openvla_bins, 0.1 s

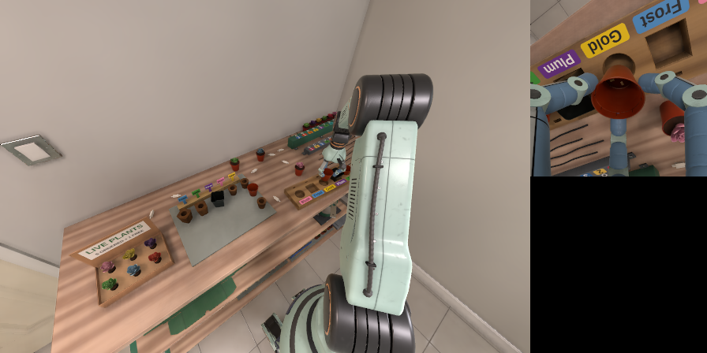R 290 -22 821, 0 69 72, -90 -32 30, 45, tips 0 -31 146, 26 15 146, -27 15 146. Base. Head -33 46. Camera 1535, 0 -69 -72

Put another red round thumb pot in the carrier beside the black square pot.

128 132 133 128 129 127 55 128 128 128 128 128 128 128 128 128 128 128 128 128 128
